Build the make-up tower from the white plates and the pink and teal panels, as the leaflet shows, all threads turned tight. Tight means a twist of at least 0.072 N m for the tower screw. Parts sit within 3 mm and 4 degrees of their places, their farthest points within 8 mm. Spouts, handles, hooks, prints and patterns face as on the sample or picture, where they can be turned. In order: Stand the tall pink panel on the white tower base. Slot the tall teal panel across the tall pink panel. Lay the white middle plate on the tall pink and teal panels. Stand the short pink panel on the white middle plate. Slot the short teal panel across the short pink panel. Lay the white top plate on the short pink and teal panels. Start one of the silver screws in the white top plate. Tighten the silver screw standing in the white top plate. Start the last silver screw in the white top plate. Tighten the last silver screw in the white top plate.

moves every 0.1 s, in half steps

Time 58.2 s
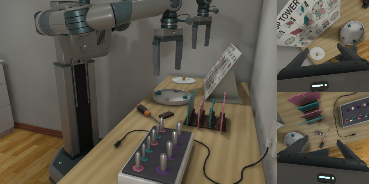C519 R529557488500600500429500430128e447505471 L591548602500600500429500430128e519445573

R498498501 L498498501
B503497504
B510489514
B520478527
B530467540
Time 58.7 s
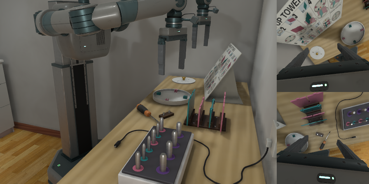C519 R534557488500600500431500427128e452505467 L591548604500600500431500427128e521445571

B538460549
B542456554
B542456555
B540459553
B535464546
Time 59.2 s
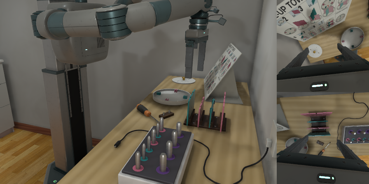C519 R557558480500600500448500415128e479505446 L590548606500600500448500415128e527445562

B527472536
B516482523
hold
hold
hold
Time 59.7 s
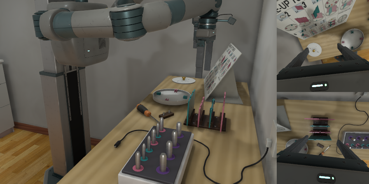C519 R564557481500600500453500412128e490504440 L589548608500600500452500412128e529444559

R499498503
hold
hold
hold
hold
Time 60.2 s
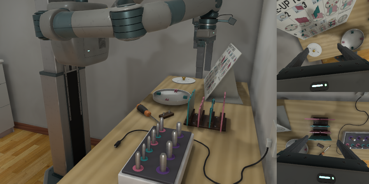C519 R564558480500600500452500412128e490505440 L590548607500600500452500412128e530445559

hold
hold
hold
R497500499500500500460 L496498501500500500460
R500500500500506500460 L485496512500500500460
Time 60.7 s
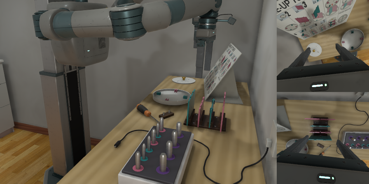C519 R564557481500600500452500412110e490505440 L590548608500600500452500412097e530445559

R504502499500514500460 L471492526500500500460
R512506498500526500460 L451486551500500500460
R518512497500534500460 L432482570e487464533
R522514496500542500472 L417480585e485456544
R522516496499544498500 L410482590e485454551
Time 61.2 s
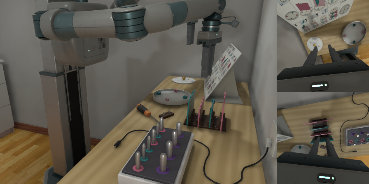C519 R568560480499600500434500425028e492506442 L577545620500600500452500412048e527439564

R524516495499546498500 L410486590500500500500e487458552
R524516495499546498500 L416494583e494466553
R524516495500546500500 L440512561
R524516495500546500500 L464526535
R524516495499546498500 L484524515
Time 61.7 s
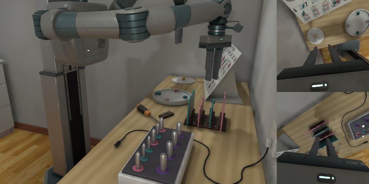C519 R573564479499600500412499452028e495507446 L564547634500600500452500412048e525431575

R526516495499546498500
R523516493499546498500
R521516494500546500500
R522516496499544498500
R524516495499546498500 L497498499
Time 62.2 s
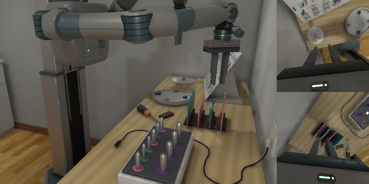C519 R579568478500600500401500485028e498509451 L564548634500600500452500412048e526432576

R524516495499546498500
R523516493500546500500
R523514493500544500500
R522516496499544498500
R522520496499544498500
